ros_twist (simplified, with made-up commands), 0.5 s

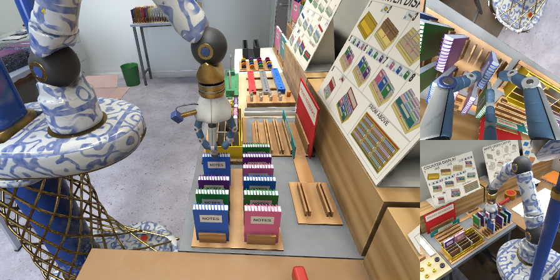R 454 -75 122, 0 1 -100, 3 100 1, 37, tips 0 -27 147, 23 14 147, -23 14 147. Base. Camera 498 -624 507, -9 83 -55, 100 6 -6

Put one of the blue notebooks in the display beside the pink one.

twist: {linear: {x: 0.000, y: -0.004, z: -0.038}, angular: {x: 0.00, y: 0.00, z: 0.00}}
gripper: {position: 0.037}
thumb: {thumb_x: 0.000, thumb_y: 0.000, thumb_z: 0.000}
index: {index_x: 0.000, index_y: 0.000, index_z: 0.000}
middle: {middle_x: 0.000, middle_y: 0.000, middle_z: 0.000}
cmd_vel: {linear: {x: 0.000, y: 0.000}, angular: {z: 0.000}}
